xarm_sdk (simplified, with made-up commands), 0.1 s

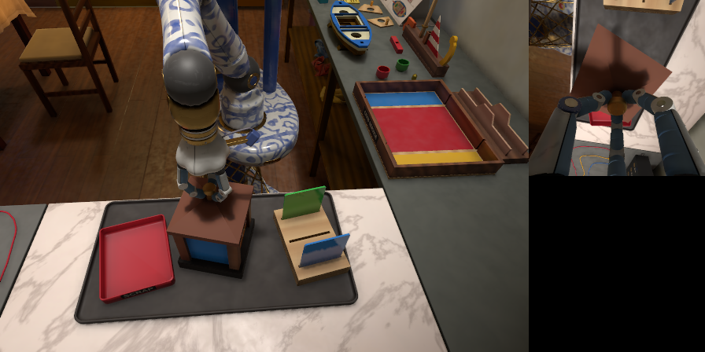R 473 -220 230, 0 0 -100, 83 -55 0, 17, tips 0 -17 147, 15 8 146, -14 8 146. Base. Camera 868 -285 737, -59 27 -76, 39 92 3
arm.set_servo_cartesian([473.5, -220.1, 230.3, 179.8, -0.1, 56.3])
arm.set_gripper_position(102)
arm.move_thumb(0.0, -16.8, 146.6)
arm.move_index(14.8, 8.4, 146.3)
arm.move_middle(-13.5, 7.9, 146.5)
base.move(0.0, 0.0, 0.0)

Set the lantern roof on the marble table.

arm.set_servo_cartesian([473.5, -220.2, 230.7, 179.8, -0.1, 56.3])
arm.set_gripper_position(0)
arm.move_thumb(0.0, -2.6, 139.8)
arm.move_index(-1.6, -0.4, 136.7)
arm.move_middle(3.5, -1.9, 136.0)
base.move(-0.2, 0.1, 0.0)
